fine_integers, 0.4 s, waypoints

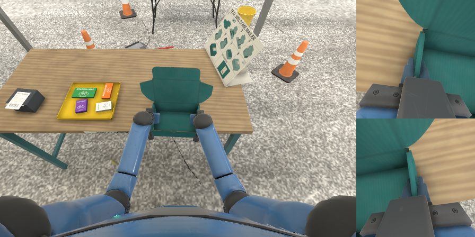R 597 -107 835, 61 -3 -79, -5 -100 0, 13. L 609 132 835, 61 -4 -79, -6 -100 1, 13. Base. Head 0 57. Camera 98 0 1609, 54 0 -84, 0 -100 0
59691,-10738,83475,29574,-783,10049,1298,60937,13219,83488,29467,-801,10063,1335,0,0,0,-13,10015

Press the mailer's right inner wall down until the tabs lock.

59786,-10734,82250,29532,-784,10176,1098,61030,13215,82263,29492,-824,10225,1135,1,2,1,-9,10013
